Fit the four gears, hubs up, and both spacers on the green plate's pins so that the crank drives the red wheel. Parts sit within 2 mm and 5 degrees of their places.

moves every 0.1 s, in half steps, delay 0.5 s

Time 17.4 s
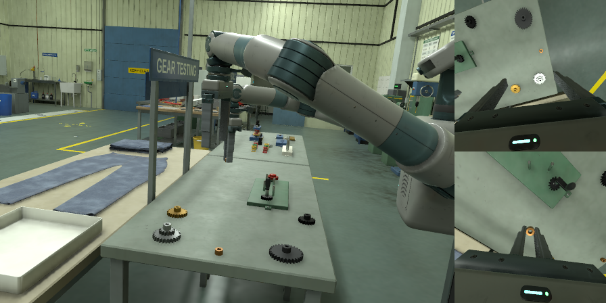C511 R509581605500600500533500406021e592519635 L498547510500600500468500405128e540494440

B506462500
B505468500
B504475499
B503481499
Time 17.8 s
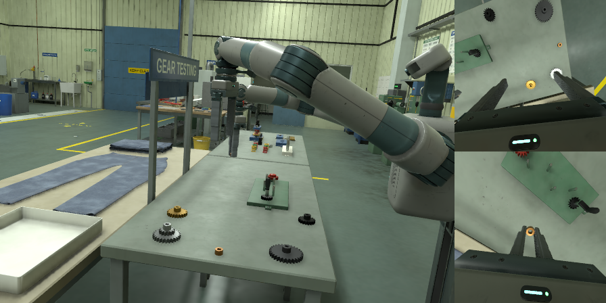C511 R514581631500600500533500406021e596519659 L502547536500600500467500405128e544494464

B501488500
hold
hold
hold
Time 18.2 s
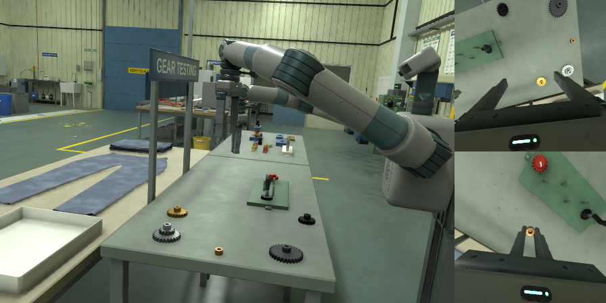C511 R517581647500600500533500406021e599519673 L505547552500600500467500405128e546494479

hold
hold
hold
hold
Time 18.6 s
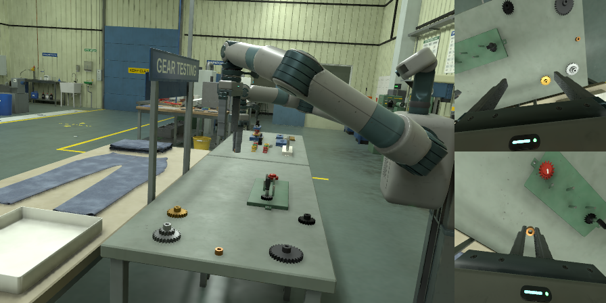C511 R518581651500600500533500406021e600519676 L506547556500600500467500405128e547494482

hold
hold
R512504499 L502514484500500500460
R522512500 L502534468500498500460
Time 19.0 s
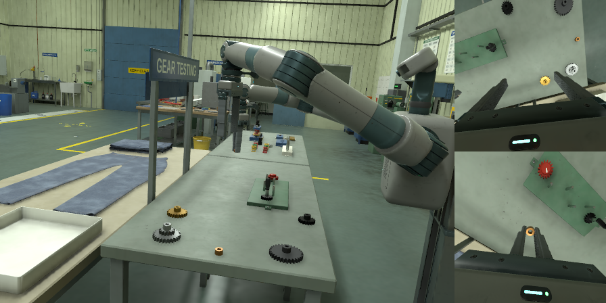C511 R518581650500600500533500406021e600519676 L506547555500600500467500405128e547494482

R534522498 L502560441500498500460
R540526498 L499578422500496500460
R544528495 L500590407500494500460
R548528497 L501594399500494500489e506554407
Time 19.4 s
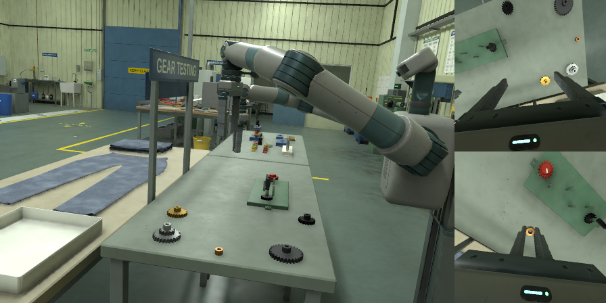C511 R518581650500600500533500406021e600519676 L506547555500600500467500405107e547494481

R550530497 L503594395500494500500e512554404
R554530498 L502592391500492500500e516554406
R556528498 L502590389500492500500e520554407
R556528498 L502586387500492500500e524554411
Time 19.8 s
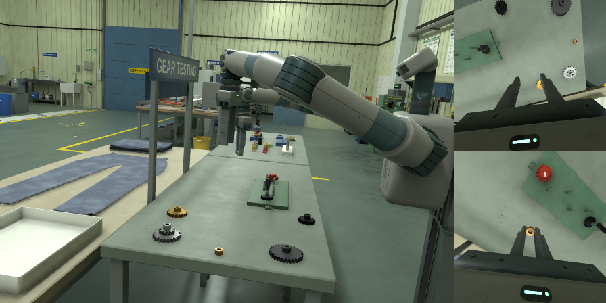C511 R524585650500600500533500406021e603521681 L505558545500600500469500405046e546501470

R558526498500498500500 L501586385500492500500e529554412
R560526497 L501582383500492500500
R560526497 L501580381500492500500
R562526497 L501576379500492500500
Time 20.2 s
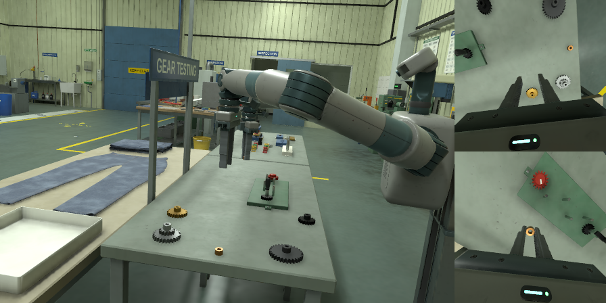C511 R531590650500600500533500406021e609523687 L505573528500600500473500404044e549509454

R564524499 L501574377500492500500
R562522499e533510527 L501570379
R556520498e531506523 L502564389498494500500
R548516499 L502554405
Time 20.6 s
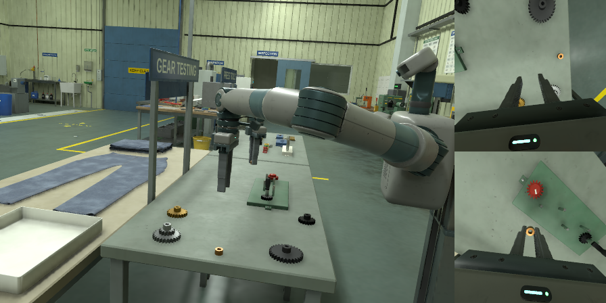C511 R540594650500600501534501406021e614525692 L505587509500600500477500403044e555517439

R538514500 L502544429
R530510501 L501534452e516516480
R522508500 L501524472e507506491
R514506500 L502518484
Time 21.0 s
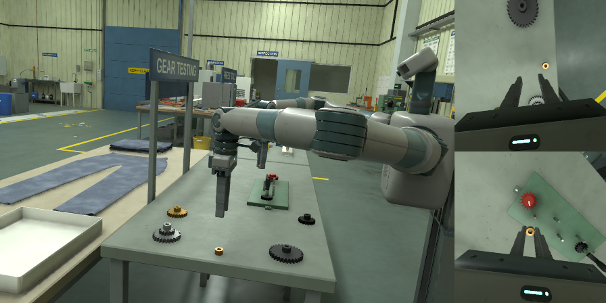C511 R549598649499600501534501406021e620526697 L504598490500600501481501402044e562526427

R510504501 L503510492
hold
hold
hold
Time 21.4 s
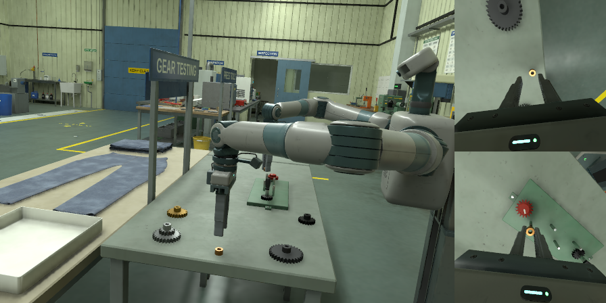C511 R554600649500600500534500406021e623527699 L504605481500600500482500402044e566529422

hold
hold
hold
R502498502 L504496502
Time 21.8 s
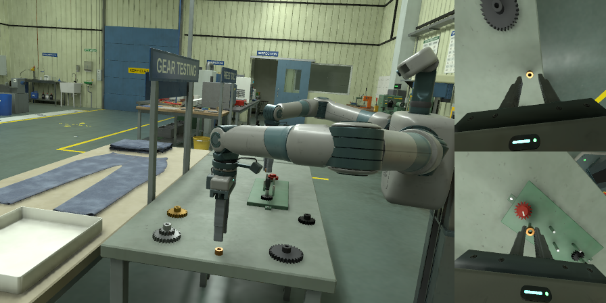C511 R555601649500600500534500406021e624527700 L504607480500600500482500402044e566529422

hold
hold
R502500502
L502496502
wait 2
R502504502 L502508502
R502508502 L502520502
R502516502 L502538502
R502522502 L500548502
R502532502 L500548502
R502540502 L502542502
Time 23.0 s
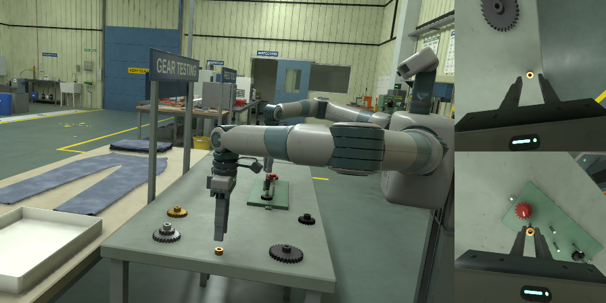C511 R555601649500600500534500406021e624527700 L505607480500600500482500402044e566529422

R504544502 L502532502
R504542502 L502524502
R502536500
R502530500 L502506500
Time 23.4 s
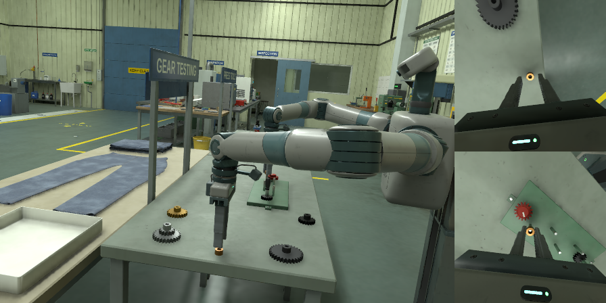C511 R555604649500600500534500406021e624529700 L504612480500600500482500402044e566531422

R502522500
R502514502
hold
hold
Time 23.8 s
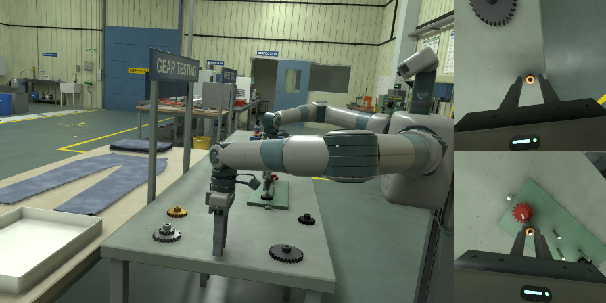C511 R555612649500600500534500406021e623533700 L504618480500600500482500402044e565533422

hold
hold
R502500500498500500523 L502498502500498500460
L502498502500498500460
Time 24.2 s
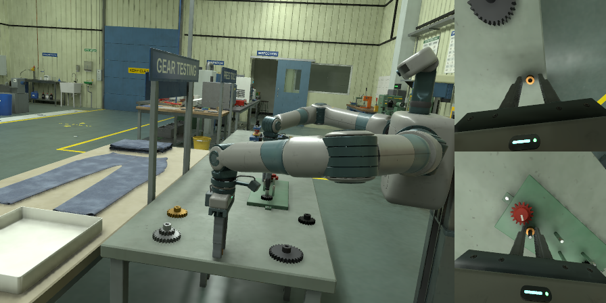C511 R555615649500600500534500406021e623535700 L504619480500600500482500402044e565534422

L502498502500500500461
hold
R504492502 L502492502
R504480502 L502486502
R502462502e498478496 L505474510
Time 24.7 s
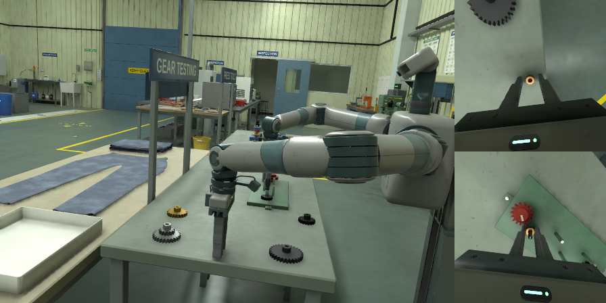C511 R555615649500600500534500406044e623535700 L504619480500600500482500402024e565534422

R502446500e500466496 L513460523
R502438502e500466496 L521448548e488474517
R506440501 L533440579e477464531
R513446509 L539438602
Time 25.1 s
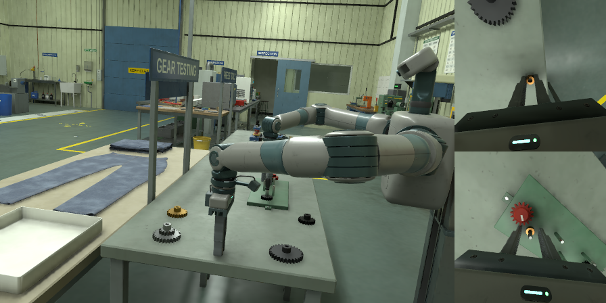C511 R555615649500600499534500406044e623535700 L504619480500600500482500402021e565534422

R526454517 L545440618
R541456530 L550444625
R557456538 L552448629
R569456545 L552450629e452462578
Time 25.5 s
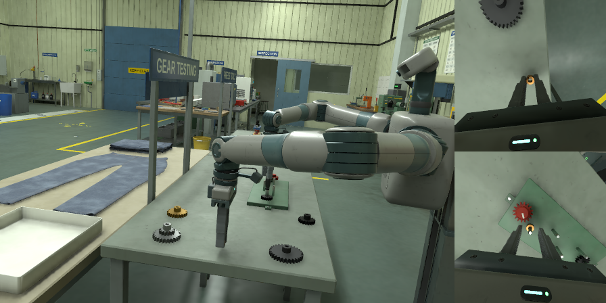C511 R555606649500600500534500406044e624530700 L507612486500600500482500402021e564530424

R574454548 L553454631e453462582
R576456550 L551456631e454458590
R576456550 L551458631e454460598
R576458550 L551460631e457462601
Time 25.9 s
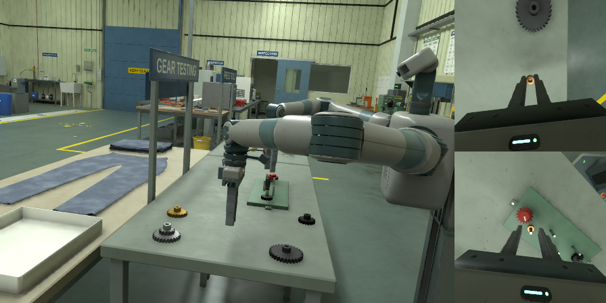C511 R560599653500600499534500406044e630527703 L513603505500600499482499402021e557525433

R576458552 L553462631e459466607
R578460552 L553464631e464464613
R578464550 L553464631e469466616
R574468548 L553466631e473468620
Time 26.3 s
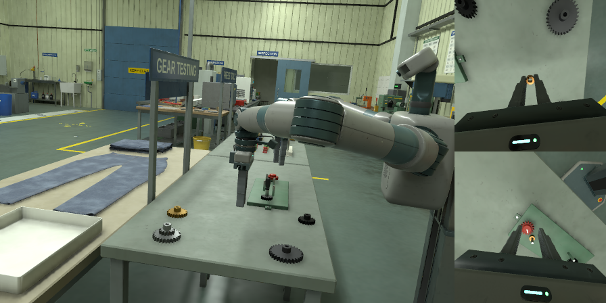C511 R572592661499600499534500406044e643525709 L521596526500600499482499402021e550518446

R567476543 L553468631e477470623
R556482536 L551470631e484472627
R547490527 L551472631e488476628
R536496520 L553476631e494478631
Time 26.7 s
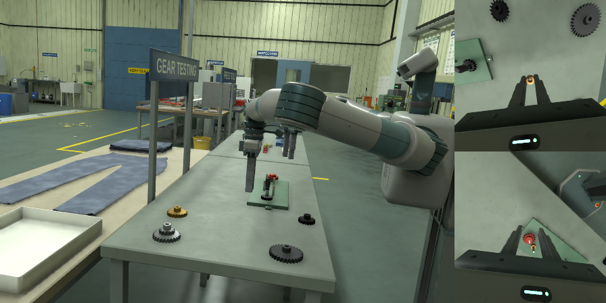C511 R583586669499600499534500406044e657524713 L529590547500600499482499402021e544512464

R526500513 L553478633
R517502508 L553480633
L553484633
L553488633e517496633
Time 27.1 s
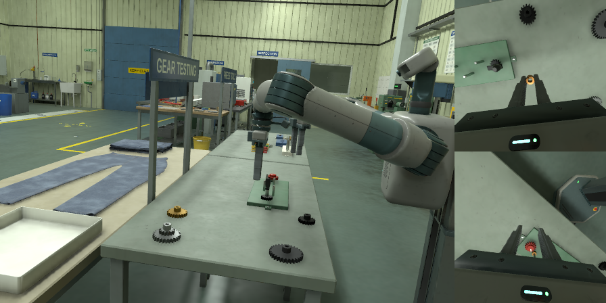C511 R593583676499600499534500406044e668526715 L537586568500600499482499402021e541507484

L553494631e523500634
L553500631e529504634
L553508631e533512635
L550522629502498502500e537522633
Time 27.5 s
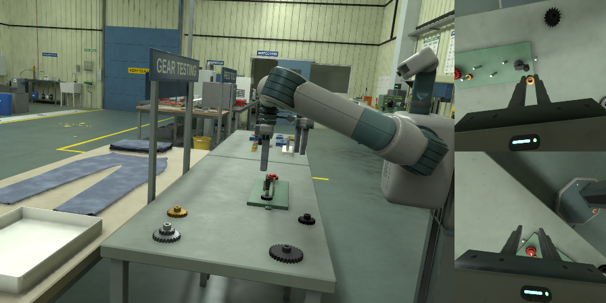C511 R596583678500600499534499406044e672527716 L545583589500600499482499402021e542504505

L550540625e538536629
L542556608e535546613
L533570583e526552590
L522572556
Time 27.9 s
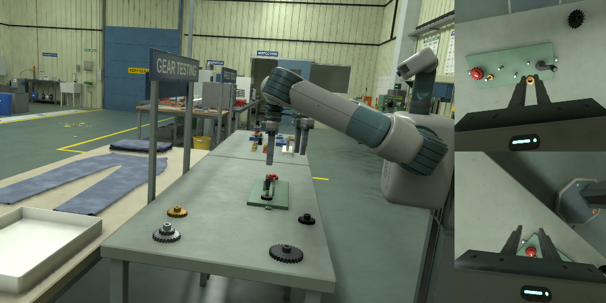C511 R596583678500600499534499406044e672527716 L553583610500600499482499402021e546504526

L513564531
L509550513
L504534504
L502520500
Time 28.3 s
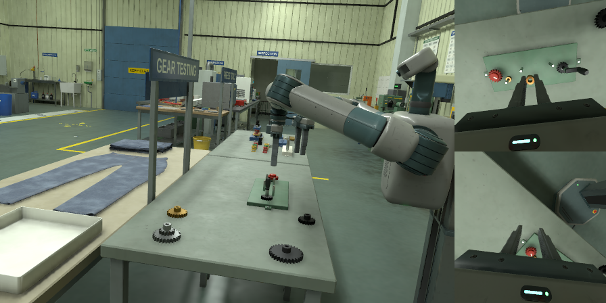C511 R596583678500600499534499406044e672527716 L560590628500600499483499401021e551510545

L502510498
hold
hold
hold
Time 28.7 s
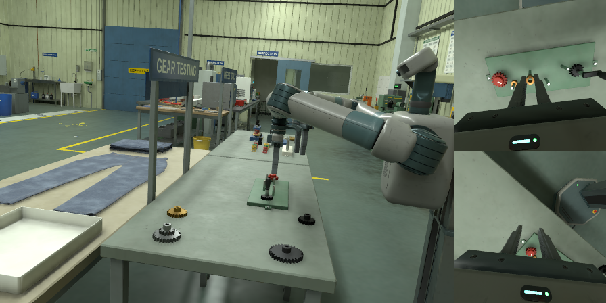C511 R596583678500600499534499406044e671527716 L561600633500600500483500401021e552515549

hold
hold
hold
R501496494 L499498494
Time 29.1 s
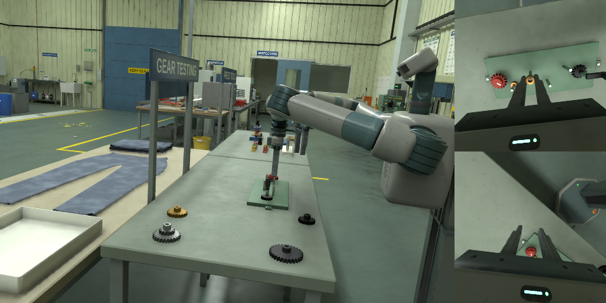C511 R596583678500600499534499406044e672527716 L561601633500600500483500401021e552516550

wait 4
L506500497
L508502497
L508506497
L506508497
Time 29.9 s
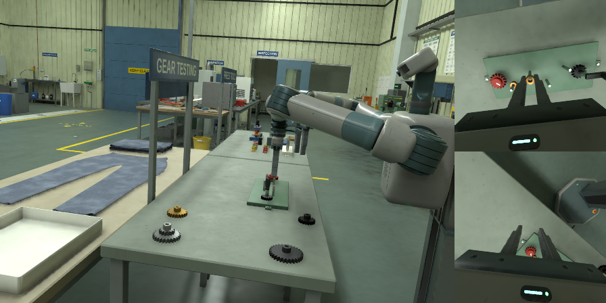C511 R596583677500600499534499406044e671527716 L561601632500600500483500401021e552516549

L504514498
L504520498
L502530498
L502538498
L502542496
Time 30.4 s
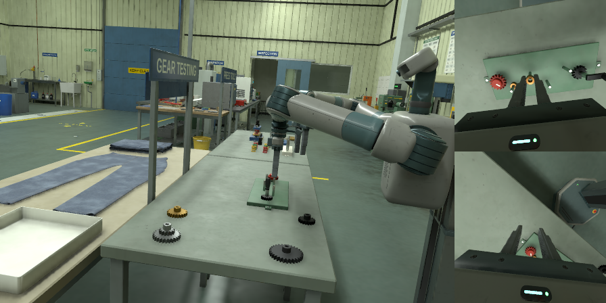C511 R596583677500600499534499406044e671527716 L562602632500600500483500401021e552517549

L502542496
L502536496
L502530498
L502520498
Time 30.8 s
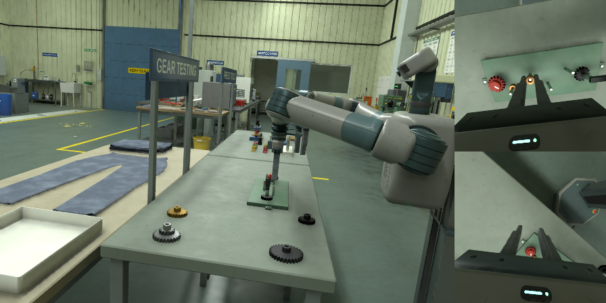C511 R596583677500600499534499406044e671527716 L562607632500600500483500401021e551519550

L502514498
hold
hold
hold
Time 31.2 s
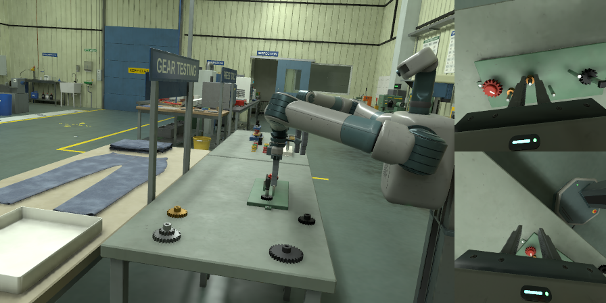C511 R596583677500600499534499406044e671527716 L562613632500600500483500401021e551523550

L502500498500500500523
hold
hold
hold
